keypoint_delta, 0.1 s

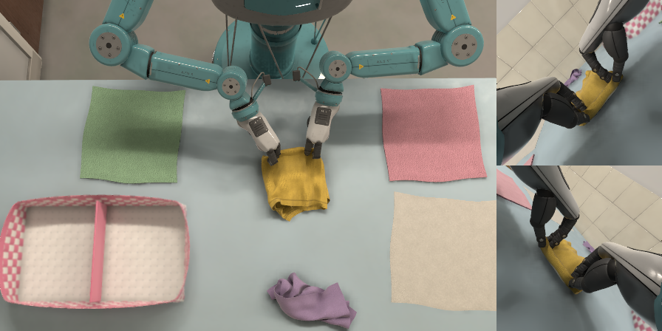R 56 1230 321, 17 94 -29, 47 -34 -82, 0, tips 16 38 125, 20 53 126, 6 52 127. L 154 1230 337, -7 94 -34, 17 34 93, 1, tips 15 -37 125, 21 -54 126, 2 -52 126. Base. Camera 2042, 0 97 23, 100 0 0

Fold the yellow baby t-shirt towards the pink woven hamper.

R499484499500502505500502504t503535483i499478489m499486492 L501485500497498498498502506t504466483i498522489m503512494 B500500500
